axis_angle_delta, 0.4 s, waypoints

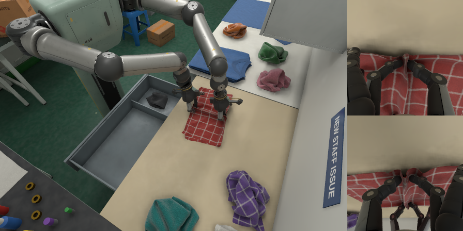R 565 174 798, 29 11 -95, -37 93 0, 14, tips 0 -16 144, 23 99 132, 0 15 146, -23 103 129. L 710 228 797, 22 10 -97, 36 -93 -1, 8, tips 0 13 143, 23 -89 139, 0 -12 145, -23 -92 138. Base. Camera 925 -336 1592, -42 41 -81, 74 67 -4

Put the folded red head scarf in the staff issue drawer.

right position: 0.1 -0.1 -0.3; rotation: -0.47 0.85 -0.24 0.1; gripper: 0.0; thumb: 0.0 1.5 -0.6; index: 0.0 -0.5 0.4; middle: 0.0 -2.3 -1.0; ring: 0.0 -0.6 0.5
left position: 0.0 0.0 -0.3; rotation: 0.54 0.82 -0.17 0.3; gripper: 0.0; thumb: 0.0 -0.6 -0.2; index: 0.0 -0.5 -0.3; middle: 0.0 1.2 -0.4; ring: 0.0 -0.3 -0.2
